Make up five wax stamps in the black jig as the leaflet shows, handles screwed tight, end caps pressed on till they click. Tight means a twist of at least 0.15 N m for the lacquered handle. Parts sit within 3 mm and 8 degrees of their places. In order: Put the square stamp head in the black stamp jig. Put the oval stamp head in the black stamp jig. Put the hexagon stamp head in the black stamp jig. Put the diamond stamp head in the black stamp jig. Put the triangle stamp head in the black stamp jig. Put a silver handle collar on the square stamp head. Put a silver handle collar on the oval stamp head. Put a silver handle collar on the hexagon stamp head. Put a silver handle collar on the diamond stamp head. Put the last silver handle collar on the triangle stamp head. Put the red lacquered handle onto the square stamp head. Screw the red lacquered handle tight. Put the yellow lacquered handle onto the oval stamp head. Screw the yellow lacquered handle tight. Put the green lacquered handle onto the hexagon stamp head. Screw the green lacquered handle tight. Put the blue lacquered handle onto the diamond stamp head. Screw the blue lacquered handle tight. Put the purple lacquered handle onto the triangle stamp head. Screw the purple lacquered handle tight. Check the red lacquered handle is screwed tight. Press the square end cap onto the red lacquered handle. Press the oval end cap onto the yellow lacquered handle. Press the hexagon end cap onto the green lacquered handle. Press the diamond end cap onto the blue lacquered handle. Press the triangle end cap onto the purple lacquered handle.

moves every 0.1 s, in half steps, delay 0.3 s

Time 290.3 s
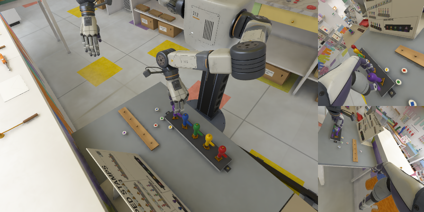C551 R417634455500600500508500400096t515488623i521606624m504606625r487607622l472604602e444583554 L509672386500600499453500588034t515477624i524429625m506429625r490460566l479460559e561594366

hold
L500500500
L502500499
hold
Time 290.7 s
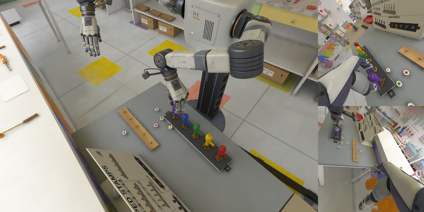C551 R417634455500600500508500400096t515488623i521606624m504606625r487607622l472604602e444583554 L509672386500600500450500586034t515477624i524429625m506429625r490460566l479460559e559593367

hold
hold
hold
Lt500495500i500504500m500505500
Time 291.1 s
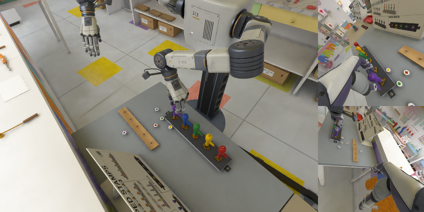C551 R417634455500600500508500400096t515488623i521606624m504606625r487607622l472604602e444583554 L509672386500600500450500586034t515477624i524429625m506429625r490460566l479460559e560593367

hold
Li500504500m500505500
Lt500496500i500504500m500505500
Lt500496500i500504500
Lt500499500i499500500m500501500
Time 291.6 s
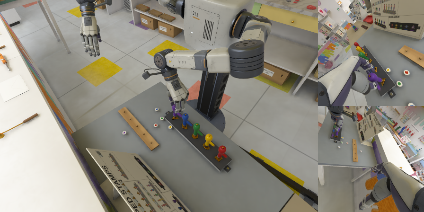C551 R417634455500600500508500400096t515488623i521606624m504606625r487607622l472604602e444583554 L509672386500600500450500586026t515474624i524432625m506433625r490460566l479460559e560593367

Lt501495499i499501500m500502499
Lt501489497i499503499m500504498r500500497l500500497
L499502498500508500500t501486496i499505498m500506497
L500502500500532500500t501489497r500500497
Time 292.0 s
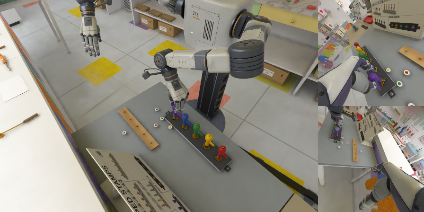C551 R417634455500600500508500400096t515488623i521606624m504606625r487607622l472604602e444583554 L509672386500600500450500586023t515473625i524435625m506435626r490460566l479460559e560593367

L500502500500560500500i500505499m500507498r500500497l501500498e527482492
L502502499500586500500l501499498
L502502499500602500500t499490497r500500497l500499498e570482477
L502504499501608502500t499488497i499505499r500500497l500500498e589486474
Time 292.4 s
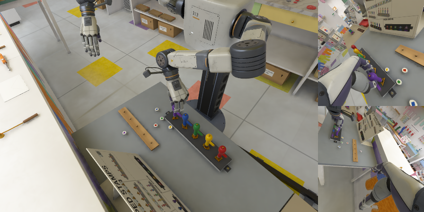C551 R417634455500600500508500400096t515488623i521606624m504606625r487607622l472604602e444583554 L509672386500600500464500593021t516471624i523435625m506435625r491460563l479460556e561593367

L502502499501610502500t499486497i499506499m499507498l500500498
L502502499500610500500t500484495i499506498m499507497r499499498l500500498e613500476
L502502499500608500500l500499498
L502504499501606502500t500485495m500508497r500499499e602502493
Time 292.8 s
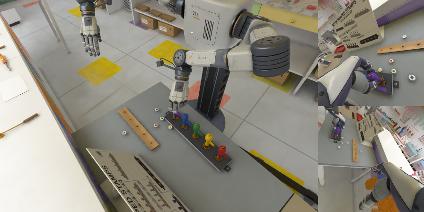C551 R417634455500600500508500400096t515488623i521606624m504606625r487607622l472604602e444583554 L509672386500600500536500593021t516471624i524436625m507436625r491460559l479460554e574589363

L502504499503598501500r500499499
L501502497503578501500
L499502498501558502500e520474510
L499502498500548500500r500499499l500499499
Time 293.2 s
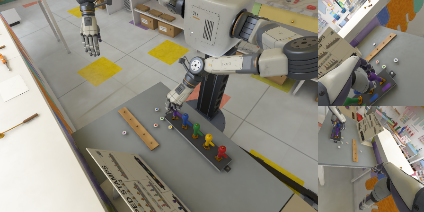C551 R417634455500600500508500400096t515488623i521606624m504606625r487607622l472604602e444583554 L509672386501600500591500542020t516471624i524436625m506436625r490459557l479459552e596589360

L500502500502548499500
L501502497502546499500e493478509
L499502496500544500500e506516494
L499502498500544500500t499487497i499506499m500507498r499499499e520554480
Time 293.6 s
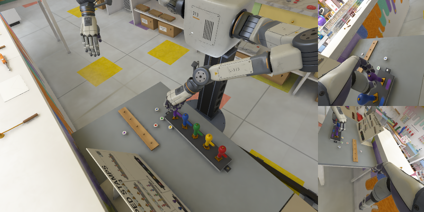C551 R417634455500600500508500400096t515488623i521606624m504606625r487607622l472604602e444583554 L509672386500600499600500504020t516471624i524436625m506436625r490459557l478459551e602584362

L501502497500546500500t498489497i499505499m500506498e523574477
L501502497500544500500t499488497m500507498e519576481
L500502500500552500500t499486496i499506498m500508497r500499500e507582483
L500502500500572500500t500485496e488592483
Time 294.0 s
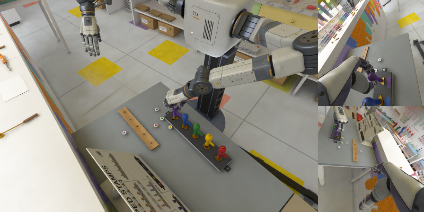C551 R417634455500600500508500400096t515488623i521606624m504606625r487607622l472604602e444583554 L509672386500600500595500468020t516471624i524436625m506436625r490458556l478458551e602585361

L501504497500590500500
L501504497500600500500
L499502498500608500500
L497502499499612498500e402516506
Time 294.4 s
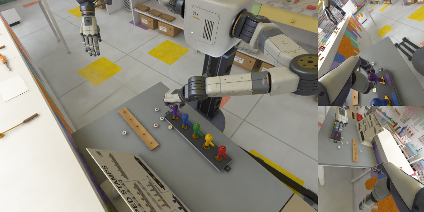C551 R417634455500600500508500400096t515488623i521606624m504606625r487607622l472604602e444583554 L509672386500600500572500431020t515471624i524436625m506436625r490457556l478458551e604603357

L497504499499612498500
L499502498499612498500e396502518
L499502498497612499500e404488524
L500502500497612499500e410480528
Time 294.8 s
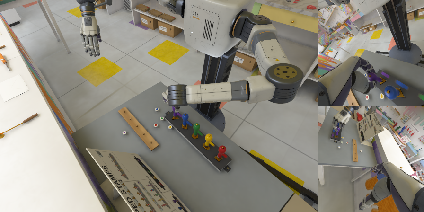C551 R417634455500600500508500400096t515488623i521606624m504606625r487607622l472604602e444583554 L509672386499600500503501400020t515471624i524436625m506436625r490457556l478458551e588610357

L500502500497612499500
L499502498497612499500e434480528
L499502496496602499500e446460528
L499502498496568499500
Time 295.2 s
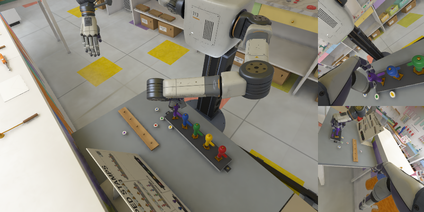C551 R417634455500600500508500400096t515488623i521606624m504606625r487607622l472604602e444583554 L509672386499600501438501421020t515471624i524436625m506436625r490457556l478458551e569609361

Lt499488497i499505499m500507498
Lt499489497i499504499m500506498
Lt499487497i499505499m500507498
L499502498500500500500t500490497i499504499m500506498
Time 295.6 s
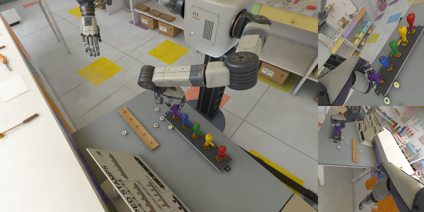C551 R417634455500600500508500400096t515488623i521606624m504606625r487607622l472604602e444583554 L509672386500600501402500479020t515471624i524436625m506436625r490457556l478458551e559604366

Lt500496499i500501499m500502499
Lt500501500i500499500m500499500
Lt500503500i500497500m500497500
Lt500505500i500495500m500495500
hold
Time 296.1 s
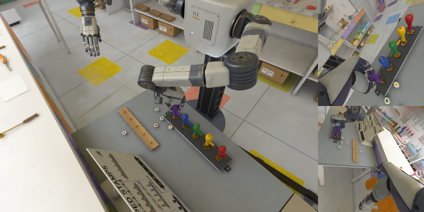C551 R417634455500600500508500400096t515488623i521606624m504606625r487607622l472604602e444583554 L509672386500600501402500479022t515472624i524436625m507435625r490457556l478458551e558604366

L500498500m500496500r500501501l500500501
L500498500m500498500r500502504l500502504
Li500499501r500501503l501503504
L500500500500490500500r500502506l500501503
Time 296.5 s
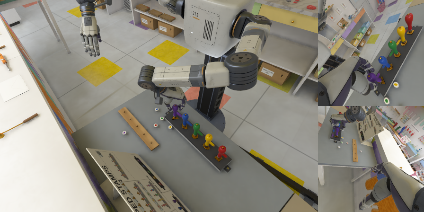C551 R417634455500600500508500400096t515488623i521606624m504606625r487607622l472604602e444583554 L509672386500600501402500479031t515477624i524431625m507430625r490457556l478458551e558604366

L500502500500476500500r500500504l501502503
L502502499500440500500r500500504l501502503e524500489
L502500499500406500500r500500503l501501503
L501498497500390500500r500500502
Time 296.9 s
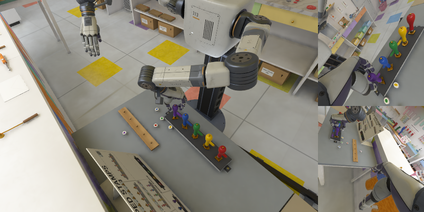C551 R417634455500600500508500400096t515488623i521606624m504606625r487607622l472604602e444583554 L509672386500600500403500475033t515477624i524429626m507429625r490459561l478460555e559604366

L501498497500384500500r500500502e575506471
L502498499500384500500r500501501l500500501
L503496501501386502500r500501501l500500501e597494476
L503500501501386502500
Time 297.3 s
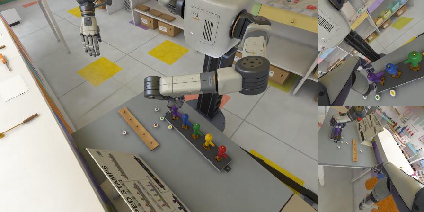C551 R417634455500600500508500400096t515488623i521606624m504606625r487607622l472604602e444584554 L509672386500600500431500428033t515477624i524430626m507429625r490459564l479462558e566606362

L500498500501384502500e604486488
L501498502501386502500
L501498502501388502500e586468503
L501498502501402502500
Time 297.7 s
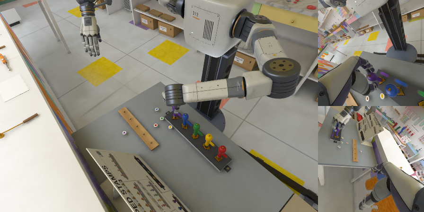C551 R417634455500600500508500400096t515488623i521606624m504606625r487607622l472604602e444583554 L509672386501600499506499400033t515477624i524430626m507429625r490460566l479461559e585605357

L501498502501418502500
L499500503499430503500e522442513
L498500501499436503500
L499498503500442500500e500448513
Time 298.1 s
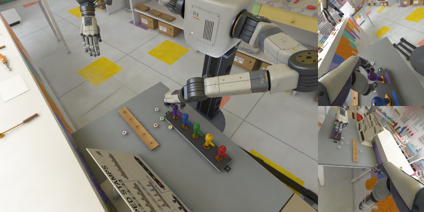C551 R417634455500600500508500400096t515488623i521606624m504606625r487607622l472604602e444583554 L510672386501600500579499439033t515477624i524430626m507429625r490460566l479461559e602599358

L501498504502446499500e501490504
L501500502502448499500e511522494
L500502500500442500500e510548488
L499502498500426500500e501568485
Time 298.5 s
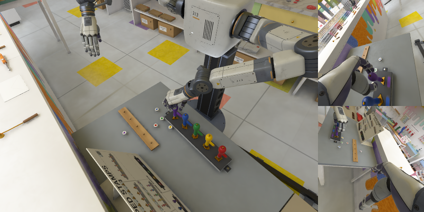C551 R417634455500600500508500400096t515488623i521606624m504606625r487607622l472604602e444583554 L509672386500600500597500474033t515477624i524430626m507429625r490460566l479461559e604588361

L497498499498414501500e476558485
L497498499498402501500
L496498499498392501500e404508499
L496502501500388500500
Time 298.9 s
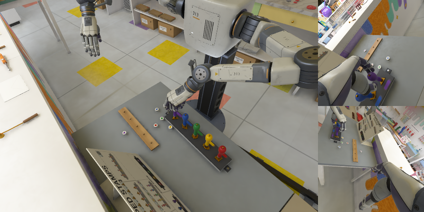C551 R417634455500600500508500400096t515488623i521606624m504606625r487607622l472604602e444583554 L510672386501600501597499525033t515477624i524430626m507429625r490460566l479461559e605596358

L496500499499384498500e377500512
L497500499499386498500
L498500501499386498500e391502527
L501502502501386496500e397468539
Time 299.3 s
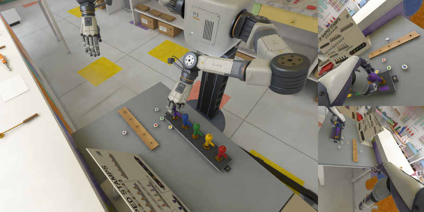C551 R417634455500600500508500400096t515488623i521606624m504606625r487607622l472604602e444583554 L509672386499600501552499586033t515477624i524430626m507429625r490460566l479461559e589601357

L501502502501388496500e409436548
L500498500499422496500e440444539
L500498500499464498500
L502500499
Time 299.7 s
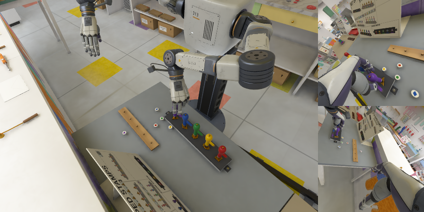C551 R417634455500600500508500400096t515488623i521606624m504606625r487607622l472604602e444583554 L509672386499600501473499596033t515477624i524430626m507429625r490460566l479461559e567600362

hold
hold
hold
Lt500495500i500506500m500505500
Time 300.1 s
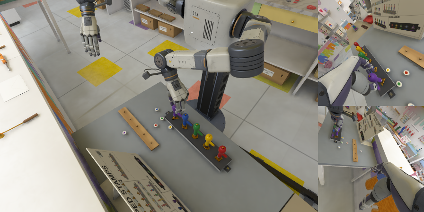C551 R417634455500600500508500400096t515488623i521606624m504606625r487607622l472604602e444583554 L509672386500600500450500586033t515477624i524430626m507429625r490460566l479461559e560593367

hold
Li500506500m500505500
Lt500496500i500505500m500505500
Lt500499500i500502500m500501500
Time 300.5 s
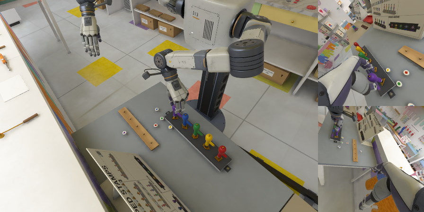C551 R417634455500600500508500400096t515488623i521606624m504606625r487607622l472604602e444583554 L509672386500600500450500586028t515475624i524432626m507431625r490460566l479461559e560593367

Lt501487497i499507498m499505498r500500499l500499499
Lt503477492i498511496m499509495r500500497l501499498
Lt503472489i498514494m499512494l501499497
L500500500500510500500i498513495m500512495r500500497
L499502503500536500500t503474490i497515495m500514495r500500497l500500498
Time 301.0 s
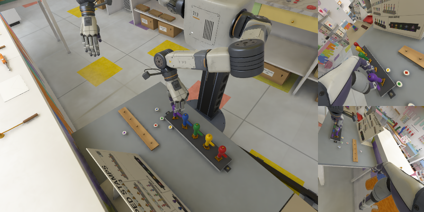C551 R417634455500600500508500400096t515488623i521606624m504606625r487607622l472604602e444583554 L509672386500600500450500586022t515473624i524437626m506435625r490460566l479461559e560593367

L499502503500564500500r500500497l500500498e527482492
L501502502500588500500t502476492i497514496r500500497l500500498
L503502501500604500500t501475491m500513495r500500497l500499498
L503502501500610500500t501474490i498514495l500499498e590486474
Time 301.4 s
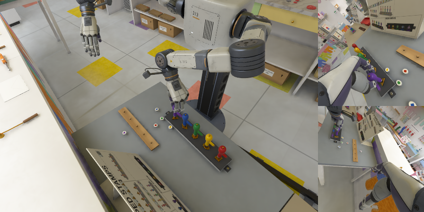C551 R417634455500600500508500400096t515488623i521606624m504606625r487607622l472604602e444583554 L509672386500600500455500589019t515470623i524438625m506435625r490460562l479460556e561592367

L502502499501612502500t501475491r500499498l500499498
L502502499503612501500t501476491i498513495m499512495r500499498l500499498e617500477
L502502499502608499500
L502502499500604500500e597502493
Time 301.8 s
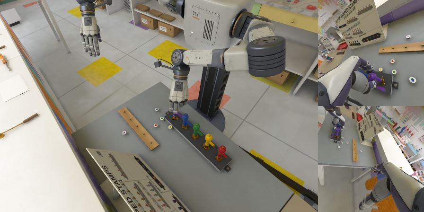C551 R417634455500600500508500400096t515488623i521606624m504606625r487607622l472604602e444583554 L509672386501600500528500596019t516471624i524438626m506436625r490460559l479460553e574589363

L502502499501596502500i498512496r499498499e575490503
L501502497503576501500
L499502498503556501500t500475491i498513496e516474509
L499502498503546501500e497460514
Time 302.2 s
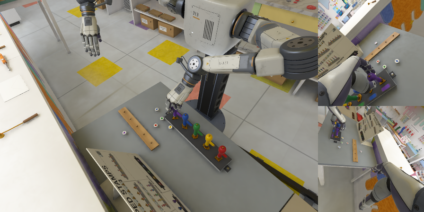C551 R417634455500600500508500400096t515488623i521606624m504606625r487607622l472604602e444583554 L509672387501600500588499548019t516471624i524438625m505436625r490459557l478459551e596589360

L501502497502544499500
L501502496500544500500e489474510
L499502496500544500500t501477492i497511496e506516494
L499502496500542500500e520556480
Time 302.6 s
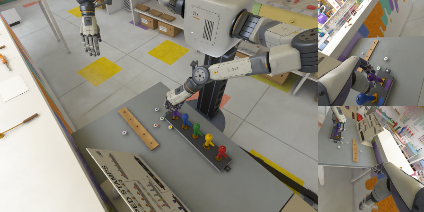C551 R417634455500600500508500400096t515488623i521606624m504606625r487607622l472604602e444583554 L509672387500600500600500503019t515470624i524439625m505436625r490458556l478458551e601583362

L499502498500542500500e525574476
L499502498500542500500t500477492m501511496
L499504498500544500500
L500504500500560500500i498512496
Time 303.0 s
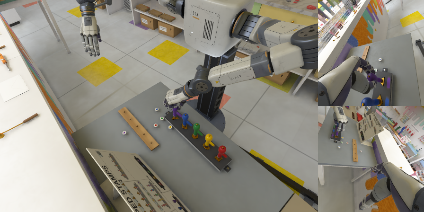C551 R417634455500600500508500400096t515488623i521606624m504606625r487607622l472604602e444583554 L509672386500600500596500473019t515471624i524438625m505436625r490457556l478458551e601584362

L502504499500578500500m500512495
L501504497502592499500
L499504496501602497500e424534495
L497504499499608498500
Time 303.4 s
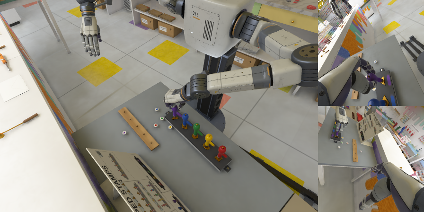C551 R417634455500600500508500400096t515488623i521606624m504606625r487607622l472604602e444583554 L509672386500600499581500442019t514471624i524438625m506435625r490457556l478458551e603597358

L498504501499612498500e399516509
L500504500499608498500
L499502498499598498500e413502519
L499502498499588498500
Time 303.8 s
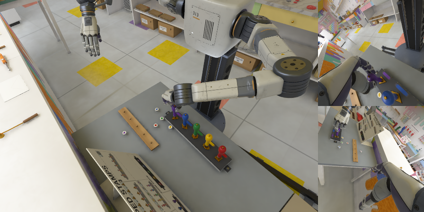C551 R417634455500600500508500400096t515488623i521606624m504606625r487607622l472604602e444583554 L509672386500600500534500406019t514471624i524439625m506435625r490457556l478458551e590604357

L499502498499576498500
L500502500499564498500e453496517
L500502500497556499500
L500502500497550499500
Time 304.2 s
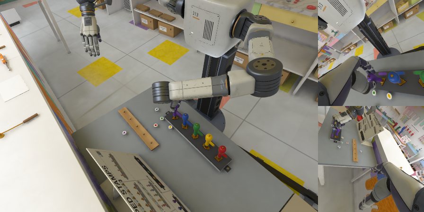C551 R417634455500600500508500400096t515488623i521606624m504606625r487607622l472604602e444583554 L509672386499600501455500411019t514471624i524439625m506435625r490457556l478458551e572606360

L500502500497542499500
L499502498497534499500
L500502500497530499500
L500502500499526498500
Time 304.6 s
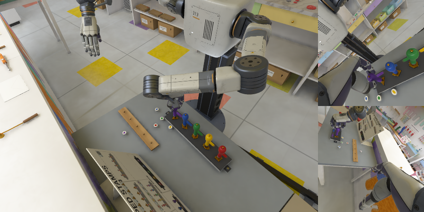C551 R417634455500600500508500400096t515488623i521606624m504606625r487607622l472604602e444583554 L509672386499600501423500436019t516471624i524438625m506436625r490457556l478458551e564605363

L500502500499520498500
Lt496477492m500510496
L500502500498500501500
L499502498498494501500e498496501
